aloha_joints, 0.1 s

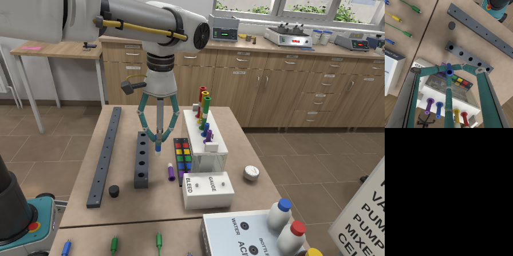R joints 82 56 -95 85 -93 78 134, 546 -302 152, 0 1 -100, 24 97 1, 10, tips 0 -11 199, 11 6 199, -10 6 200. Torso joints 471. Base. Camera 409 -776 526, 37 75 -55, 92 -38 10
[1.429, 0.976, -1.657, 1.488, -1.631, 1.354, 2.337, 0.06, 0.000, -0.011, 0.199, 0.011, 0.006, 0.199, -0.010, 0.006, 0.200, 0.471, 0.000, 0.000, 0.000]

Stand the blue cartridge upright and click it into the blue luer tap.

[1.487, 0.866, -1.614, 1.277, -1.578, 1.434, 2.229, 0.00, 0.000, 0.000, 0.196, -0.003, -0.002, 0.194, 0.004, -0.003, 0.193, 0.471, 0.000, 0.000, 0.000]
